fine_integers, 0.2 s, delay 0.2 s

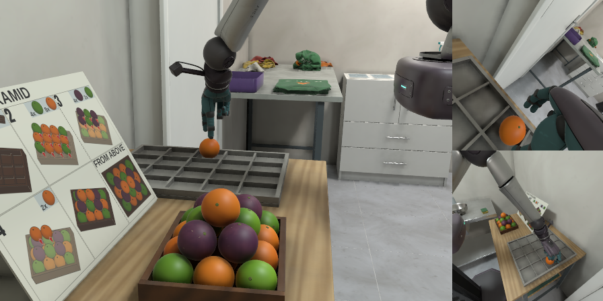R 575 -254 926, 0 0 -100, 29 -96 0, 65, tips 15 7 125, 24 87 126, 7 87 125, -10 40 66, -21 39 59. Base. Camera 306 929 1205, 18 -95 -27, -98 -19 1
57452,-25424,92597,-31048,-4558,-10,6483,1466,691,12467,2386,8678,12554,662,8671,12517,-994,4034,6614,-2113,3942,5930,0,0,0

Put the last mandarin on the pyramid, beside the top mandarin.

57538,-25309,88734,-31042,-4557,-9,5631,1466,1091,12467,2386,8278,12554,662,8171,12517,-997,4035,6616,-2166,3941,5953,-6,9,0
